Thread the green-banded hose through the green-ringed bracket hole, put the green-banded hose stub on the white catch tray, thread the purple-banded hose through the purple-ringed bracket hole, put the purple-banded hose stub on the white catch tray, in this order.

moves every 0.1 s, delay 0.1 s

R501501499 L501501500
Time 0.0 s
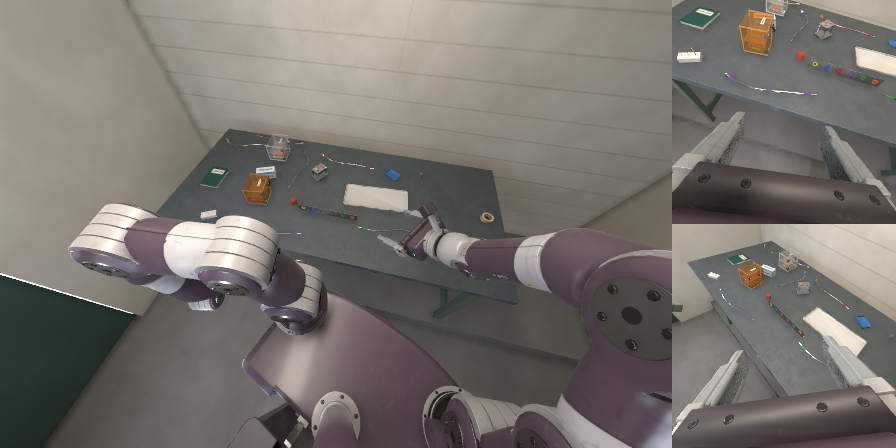C556 R540631334456558568572478566094e561541256 L425677334505564577600501492093e426571288

B503503504
B510511515
L501501501 B519521530
B527531544
B534539554
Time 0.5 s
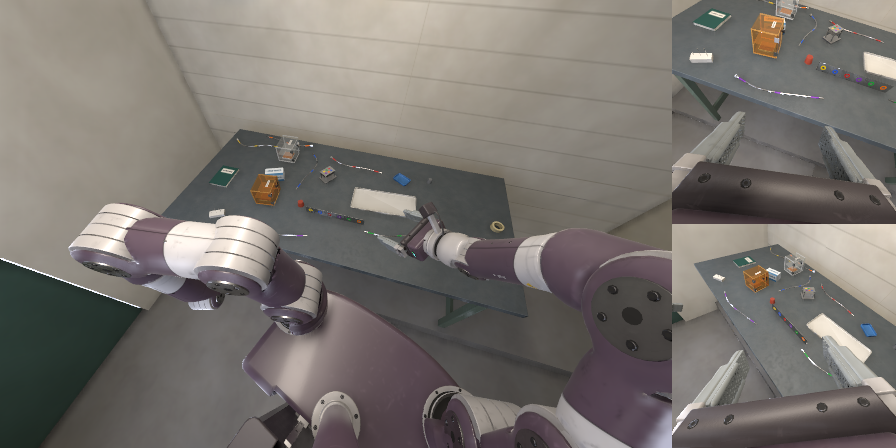C556 R540630335456558568572477566094e560541258 L425676335505563577600501492093e426571291

B538544561
B540546564
B539545563
B535542558
B530535549
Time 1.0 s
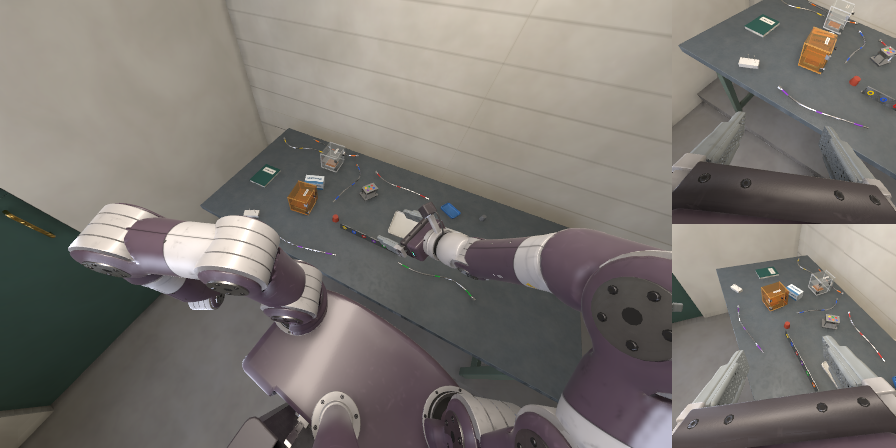C556 R540631334456559568572478566094e560541254 L425677333505564577600501492093e426571287

B524527538
B515516523
L502499496
hold
hold
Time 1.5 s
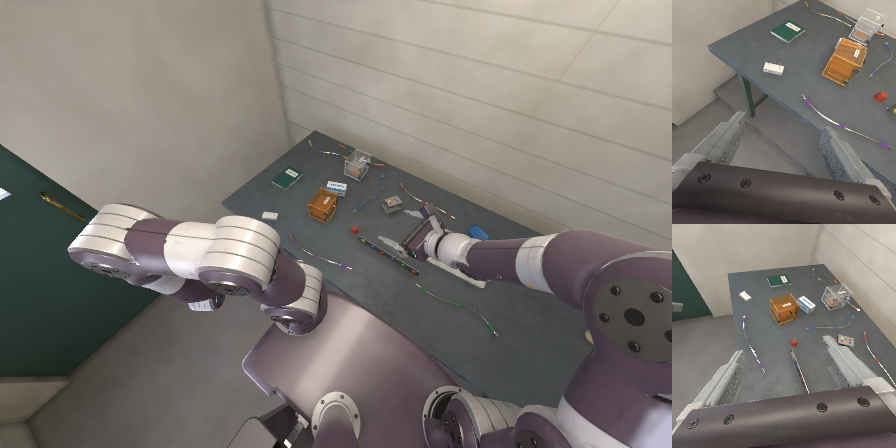C556 R541631333456559568572478566094e561540254 L426676333505564577600501492093e427571287

hold
hold
hold
hold
R502501499
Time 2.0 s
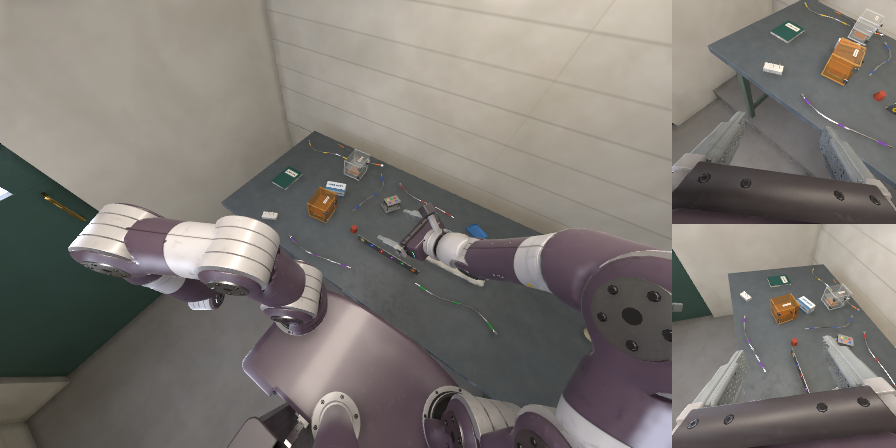C556 R540631334456559568572478566094e561541255 L425677334505564577600501492093e427571288

hold
hold
R515520496497500499460
R529539493494499498460
R537547492493499497460
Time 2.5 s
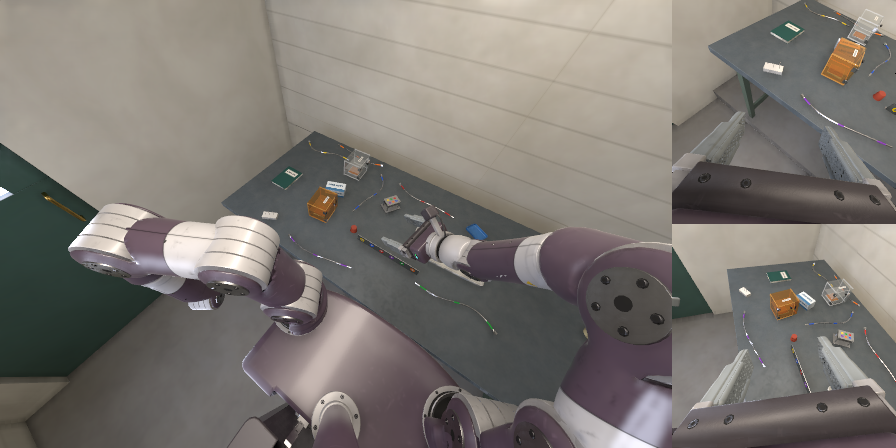C556 R546638333456562565571479567054e565544261 L425677334505564577600501492093e427571289

R537548491492499497486
R537548489491499496500
R537548489490499495500
R536547489490499495500
R536547489491499495500
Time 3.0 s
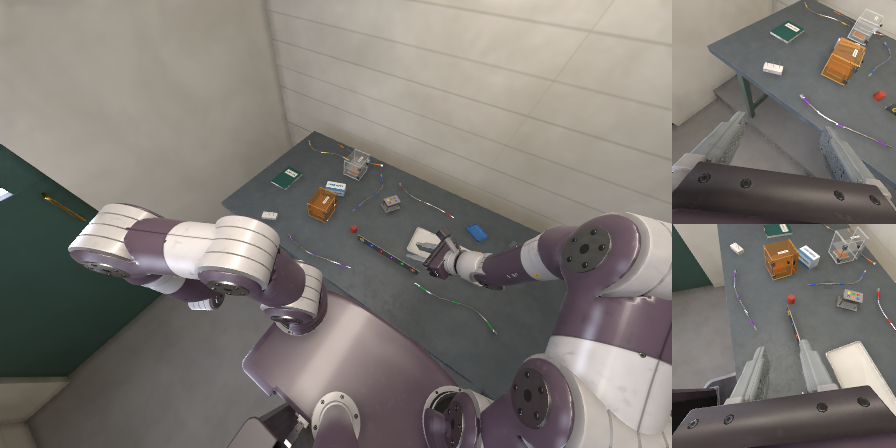C556 R565663327459574553568487572040e578556274 L425676334505564577600501492093e426571288

R536547489492499495500
R536547489492499496500
R536548489492499496500
R535548490492499495500
R532549491492499494500
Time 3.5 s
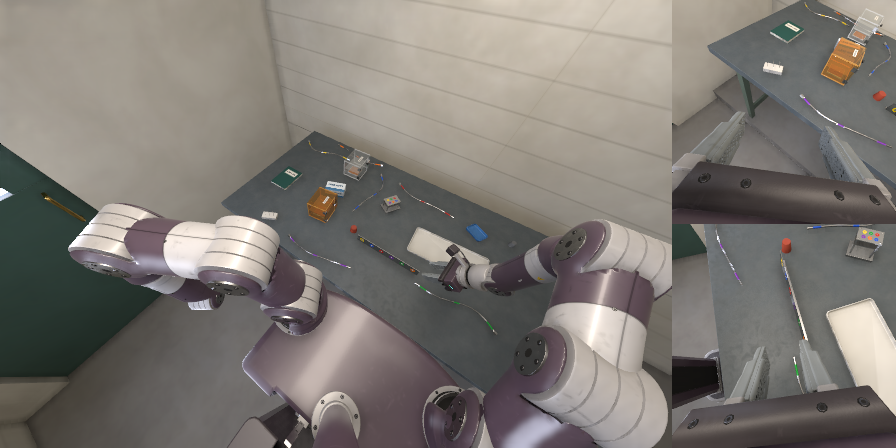C556 R583688322462584540565493576040e594574282 L425676334505564577600501492093e426571288

R530550492492498494500
R526551492491498494500
R522550494491498494500
R515543497493498495500
R509533499495499496500
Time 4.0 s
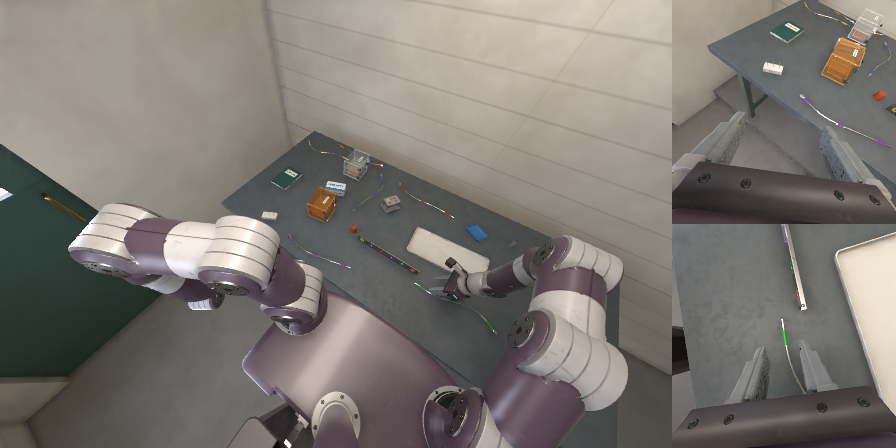C556 R595714318468591525561500579040e602595288 L425676334505564577600501492093e426571288

R505519499
hold
hold
hold
hold
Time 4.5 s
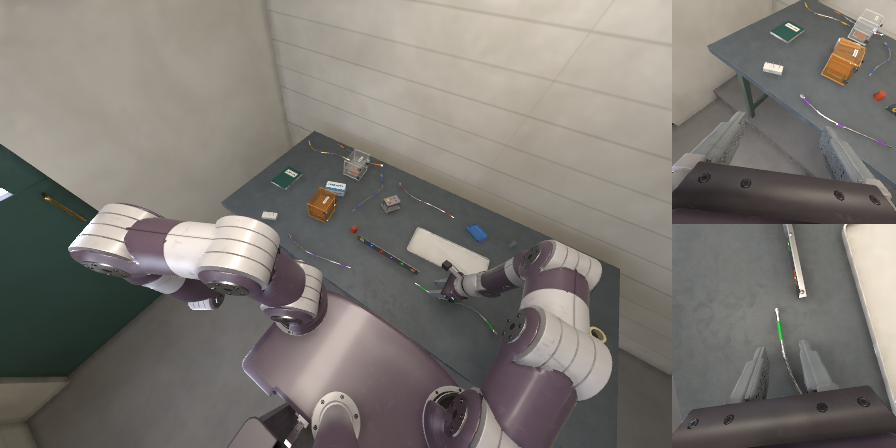C556 R596718318470593523561500579040e602599289 L425677334505564577600501492093e426571288

hold
hold
R501502499
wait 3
R494509501500501500486
R488517503500503499500
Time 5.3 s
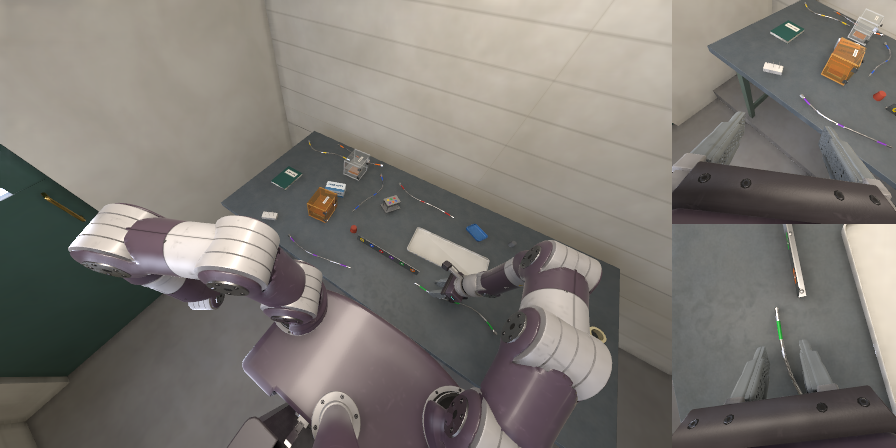C556 R596719318470593523561500579039e601600290 L425676334505564577600501492093e426571288

R490518503500503499500
R495515501
R499509500
hold
hold
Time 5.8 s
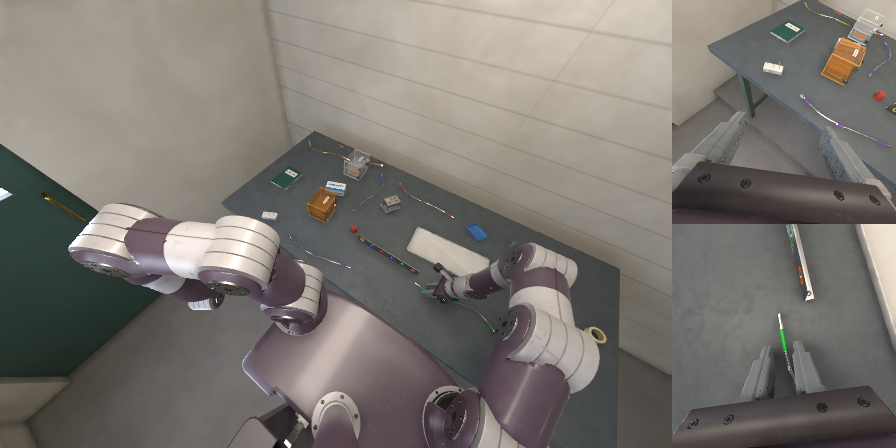C556 R592726319471593523563500577026e599605291 L425677334505564577600501492093e426571288

R500501499
hold
R500503499
R500506499
R501507499
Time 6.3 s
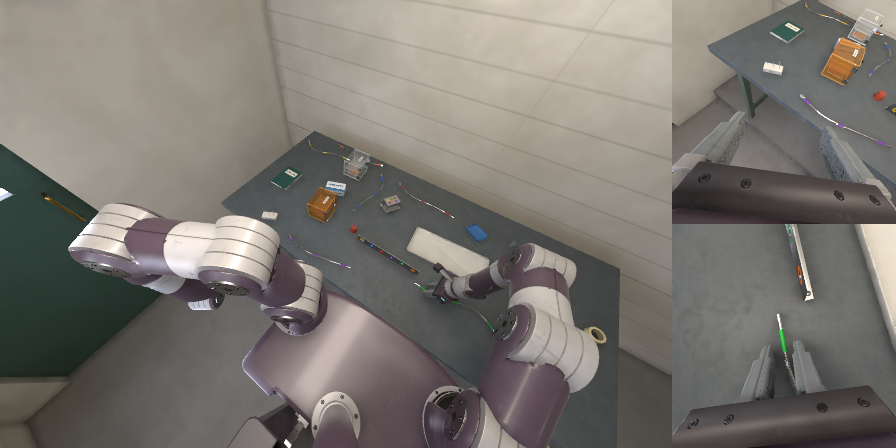C556 R592727319471593524563500577026e599606291 L425677334505564577600501492093e426571288

R501507499
R501506500
R500501499
hold
hold
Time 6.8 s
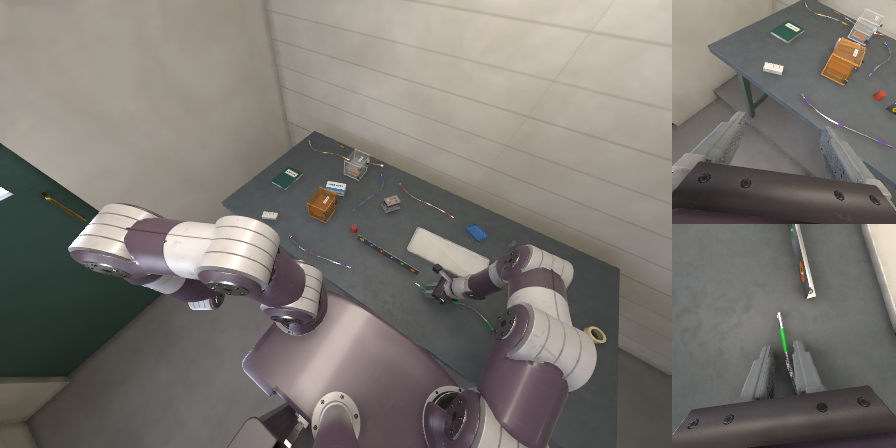C556 R592727319471593523563500577026e599607292 L425677334505564577600501492093e426571288

hold
R501501500
hold
R501501500500500500474
hold
hold
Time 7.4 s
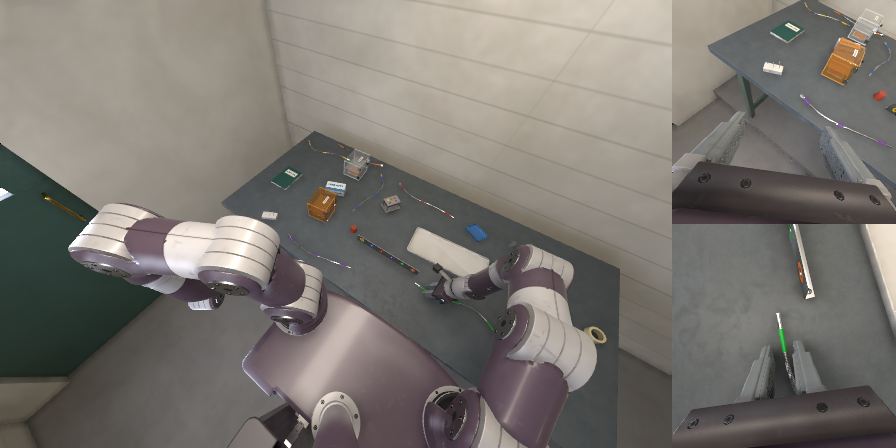C556 R592727319471593523563500577004e599607292 L425677334505564577600501492093e426571288

R501501500501500500500
hold
R500501500
hold
R500501499
hold
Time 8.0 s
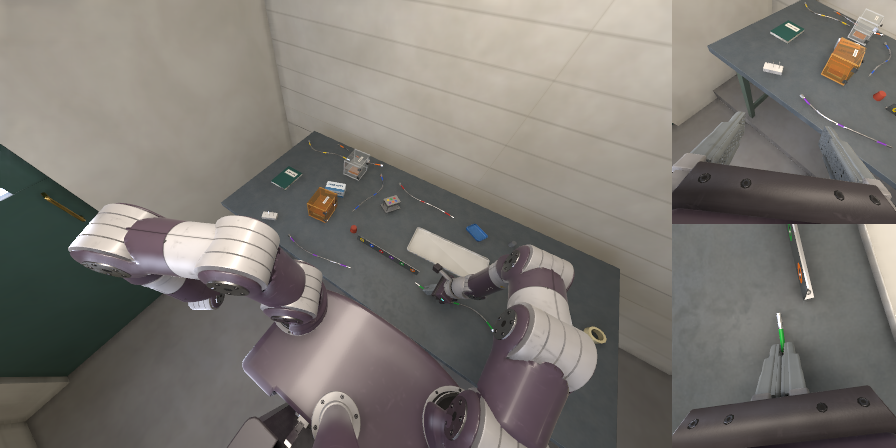C556 R592727319471593524563500577004e599607291 L425677334505564577600501492093e426571288

hold
R500488499
R500473499500501500500
R499461499500504500500
R498454499500508501500
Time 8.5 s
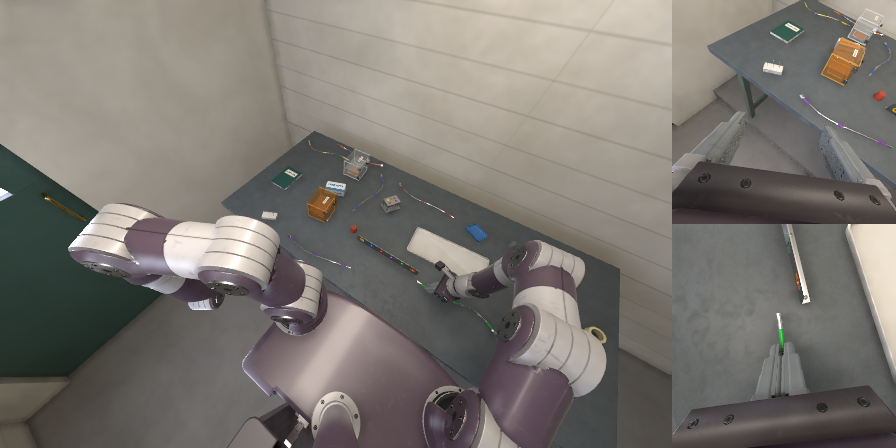C556 R592717319473593525566499575004e598597290 L425677334505564577600501492093e426571288

R497450499499510501500
R496448499499511501500
R494448499500512501500
R492449499500513501500
R490450499500515501500
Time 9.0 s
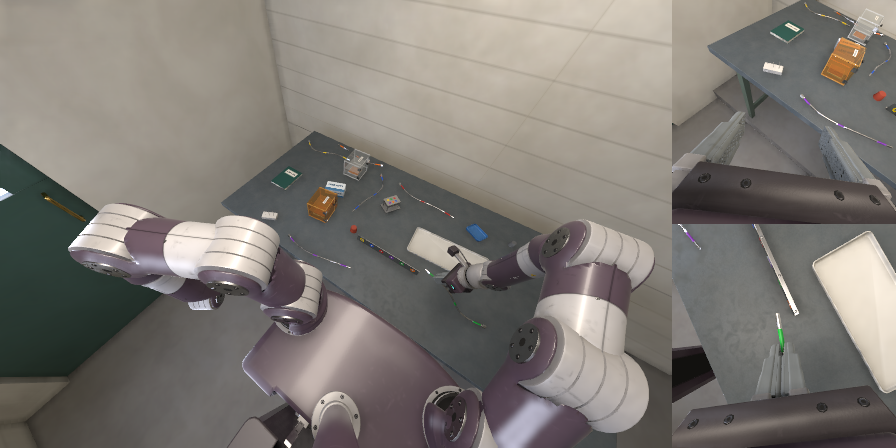C556 R590689320479593531580499560004e590571283 L425677334505564577600501492093e426571288

R487451499499516501500
R484455498499517501500
R481460498500518501500
R478468498500518501500
R475476498500518501500
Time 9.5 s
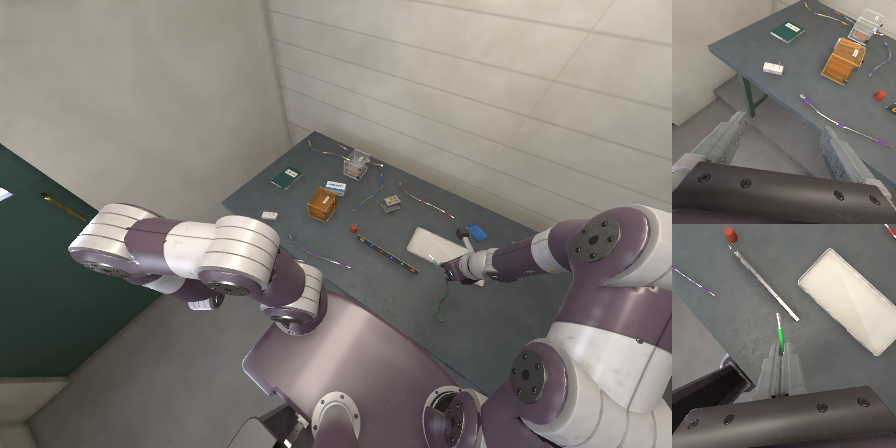C556 R581666320489593536595499531004e576550272 L425677334505564577600501492093e426571288

R473485498500518501500
R471492498500518501500
R469501498500518501500
R469510499500518501500
R473520501500518501500
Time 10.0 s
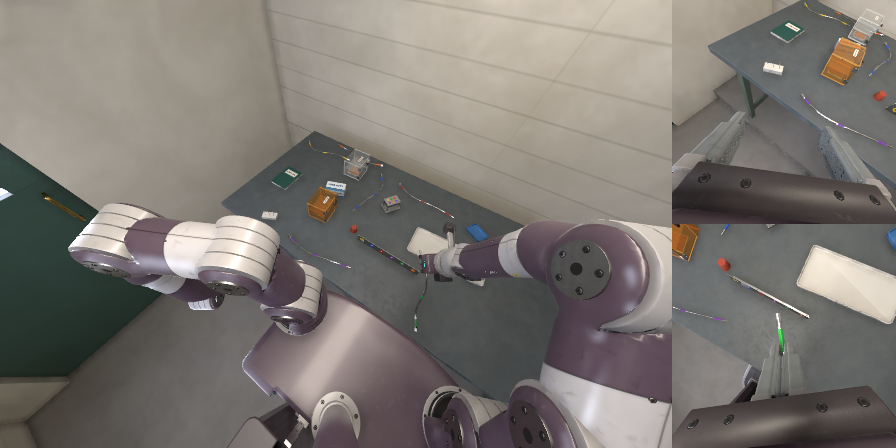C556 R566663319501593537600500497004e561549265 L425677334505564577600501492093e426571288

R478528503500518501500
R484537505500517501500
R489544508500517500500
R495549510500516500500
R499551511501515500500
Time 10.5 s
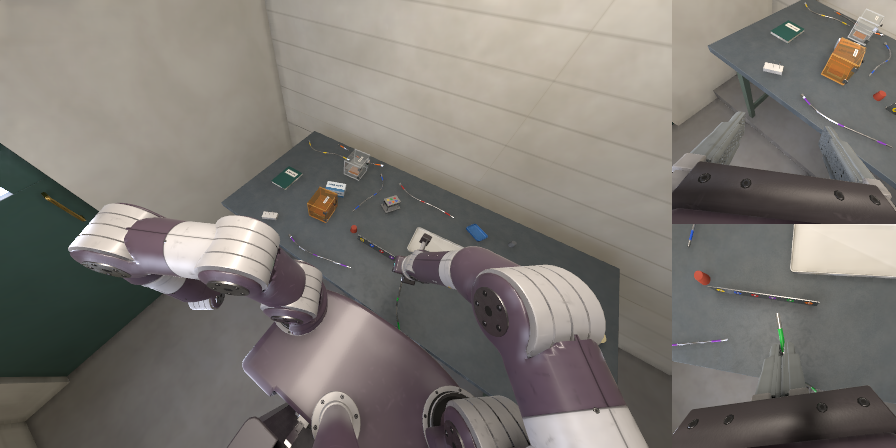C556 R557683323513593534594499465004e553571266 L425676334505564577600501492093e427571288

R503552512501513500500e495546520 Le499499500
R505552512501512500500
R507549512501510501500e498541524 Le499499500
R508544511501508500500
R508538508501504500500
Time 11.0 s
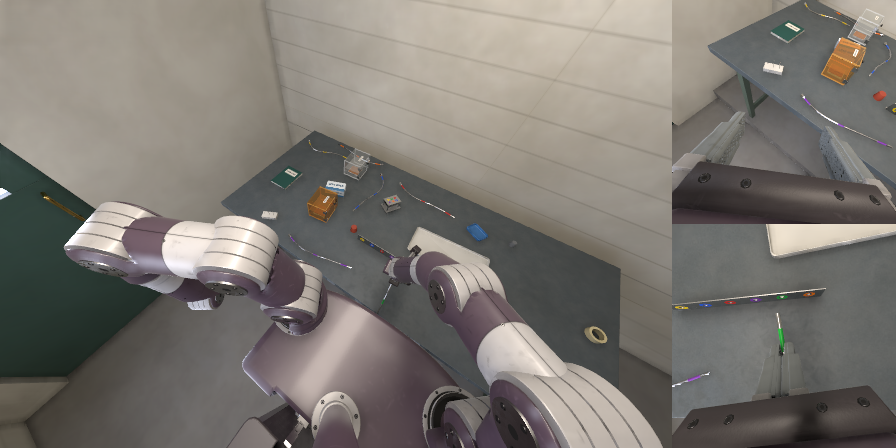C556 R559708329520593531584499446004e551594278 L425676334505564577600501492093e426570288

R506529506
R504517503
hold
hold
hold
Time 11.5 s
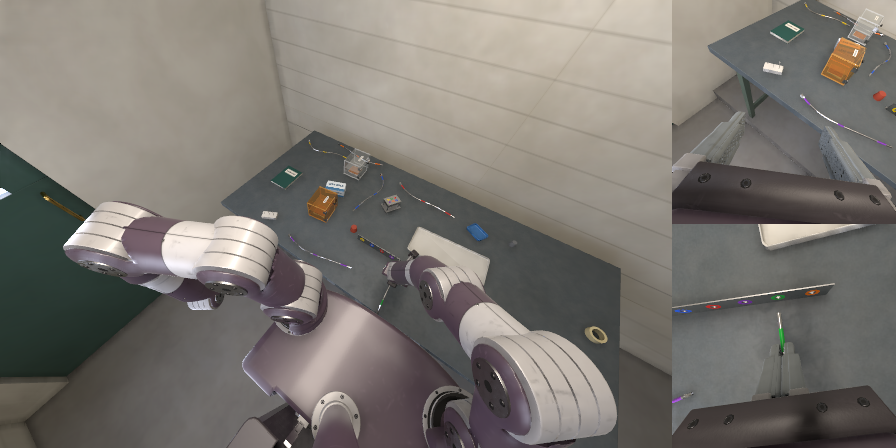C556 R561716331520593531584500446004e552602280 L425676334505564577600501492093e426570288

hold
hold
hold
hold
hold
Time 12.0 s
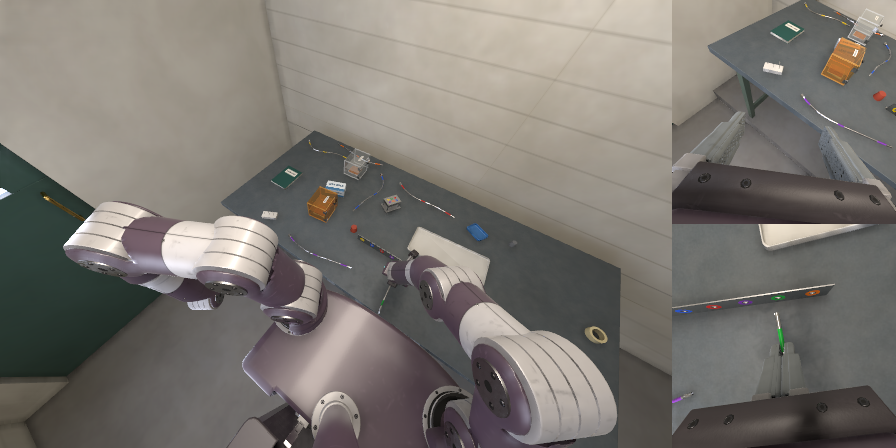C556 R561716331520593531584500446004e552602280 L425676334505564577600501492093e426570288

hold
hold
hold
R504509504500503500500
R506517508500505500500
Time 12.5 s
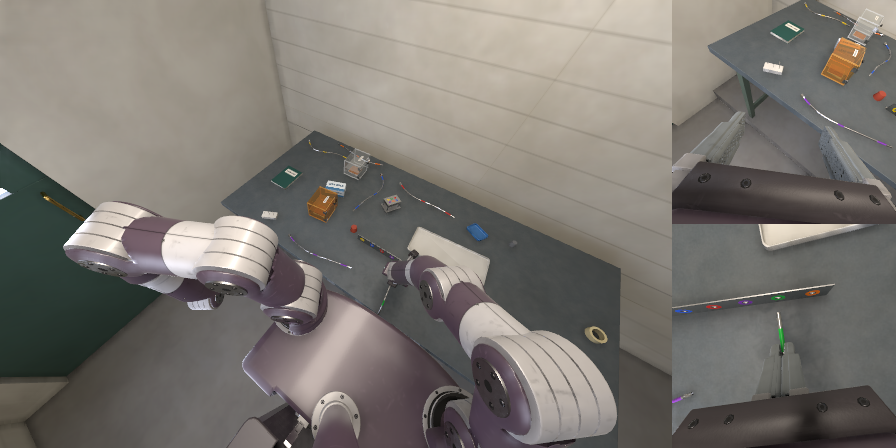C556 R561717332521593531583500444004e552603281 L425676334505564577600501492093e426570288

R506518508500504500500
R505513506501503500500
R503508503
hold
hold
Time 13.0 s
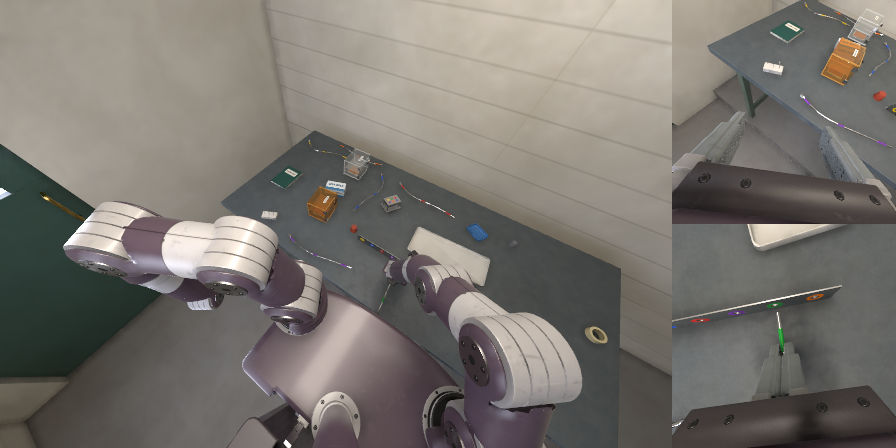C556 R563723335523593530580500440004e552609283 L425676334505564577600501492093e426570288

hold
hold
hold
R501501499
hold
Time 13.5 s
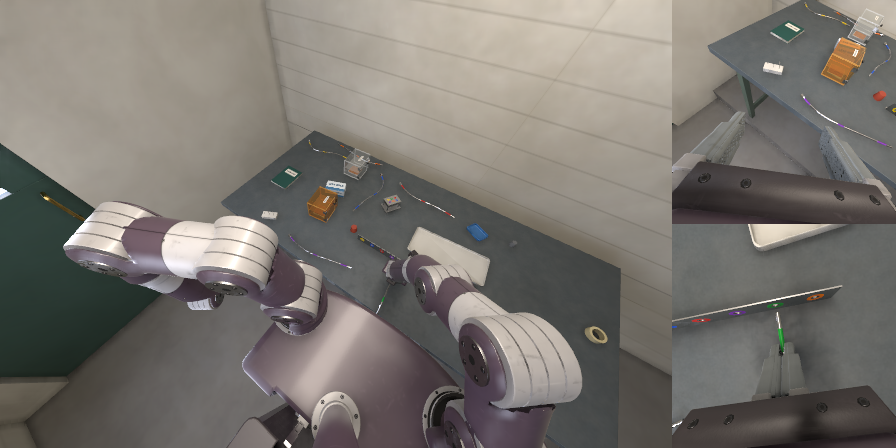C556 R563722334523593530580500440004e552609283 L425676334505564577600501492093e426570288

R502501501
R502501503
R502502504
R503502503
R504501504
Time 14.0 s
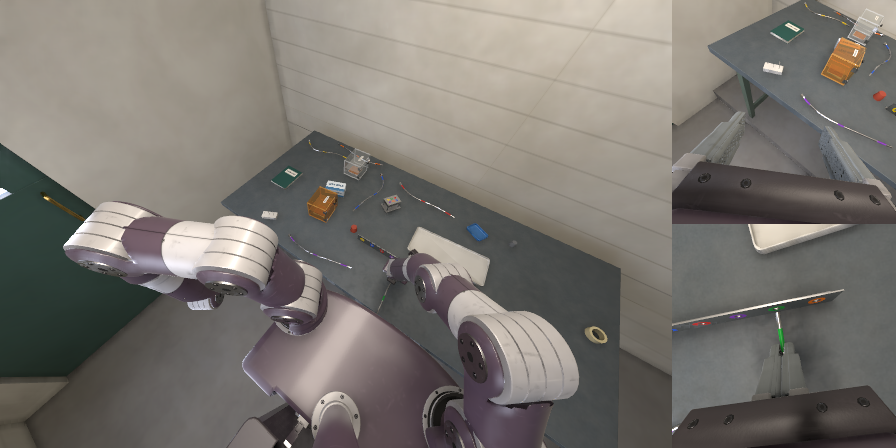C556 R564723336523593530580500440004e553609285 L425676334505564577600501492093e426570288

R504501504
R504501503
R504501503
R504501504
R504501504
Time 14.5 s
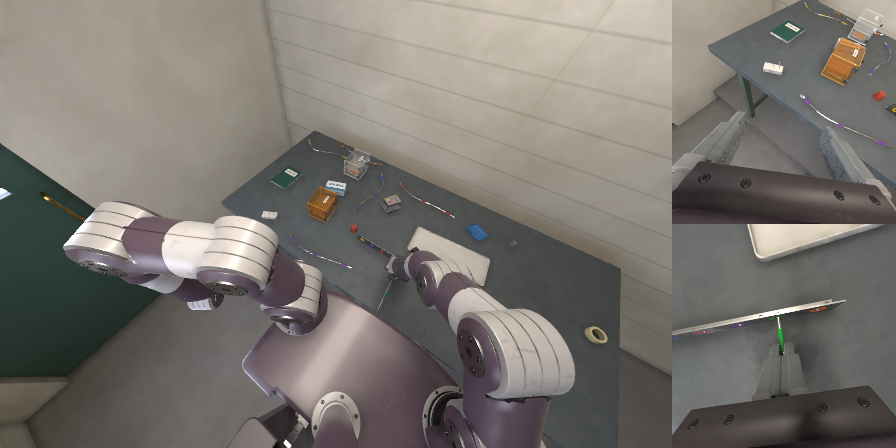C556 R565723339522593530580500440004e554610287 L425676334505564577600501492093e426570288

R504501503
R503501504
R503500504
R504501503
R504501503
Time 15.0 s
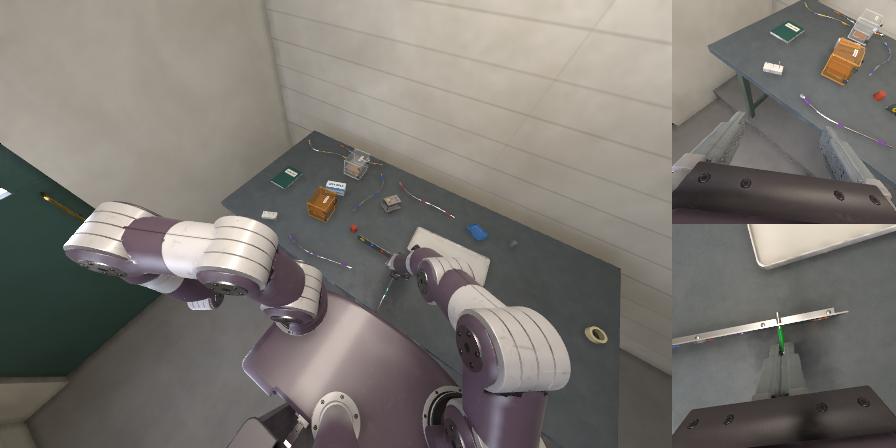C556 R567723341522593530580500440004e555610288 L425676334505564577600501492093e426570288

R504501503
R504501504
R504501504
R503501504
R503501504
